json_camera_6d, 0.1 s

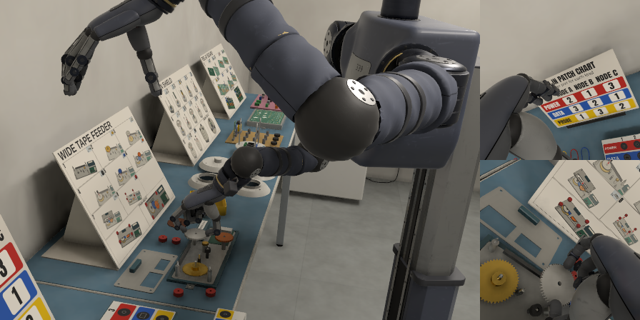R -104 179 1332, -7 93 35, -99 -12 11, 28, tips 16 18 107, 16 77 108, 6 45 63, -10 42 57, -22 42 51. L -182 -107 815, -7 94 35, 99 3 12, 96, tips 15 12 123, 21 -106 124, 4 -106 125, -13 -107 122, -28 -104 102. Base. Camera 699, 7 -93 -35
{"right": {"position": [-0.104, 0.179, 1.332], "rotation": [-0.147, 0.335, -0.931, -0.986, -0.120, 0.113], "gripper": 0.028, "thumb": [0.016, 0.018, 0.107], "index": [0.016, 0.077, 0.108], "middle": [0.006, 0.045, 0.063], "ring": [-0.010, 0.042, 0.057], "little": [-0.022, 0.042, 0.051]}, "left": {"position": [-0.182, -0.107, 0.815], "rotation": [-0.103, -0.353, 0.930, 0.992, 0.031, 0.122], "gripper": 0.096, "thumb": [0.015, 0.012, 0.123], "index": [0.021, -0.106, 0.124], "middle": [0.004, -0.106, 0.125], "ring": [-0.013, -0.107, 0.122], "little": [-0.028, -0.104, 0.102]}, "base": [0.000, 0.000, 0.000]}

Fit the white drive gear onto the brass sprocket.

{"right": {"position": [-0.100, 0.196, 1.292], "rotation": [-0.121, 0.338, -0.933, -0.990, -0.111, 0.088], "gripper": 0.013, "thumb": [0.017, 0.024, 0.106], "index": [0.017, 0.072, 0.106], "middle": [0.006, 0.045, 0.063], "ring": [-0.011, 0.042, 0.056], "little": [-0.022, 0.042, 0.051]}, "left": {"position": [-0.182, -0.107, 0.815], "rotation": [-0.103, -0.354, 0.930, 0.992, 0.033, 0.123], "gripper": 0.096, "thumb": [0.015, 0.012, 0.123], "index": [0.021, -0.106, 0.124], "middle": [0.004, -0.106, 0.125], "ring": [-0.013, -0.107, 0.122], "little": [-0.028, -0.104, 0.102]}, "base": [0.000, 0.000, 0.000]}
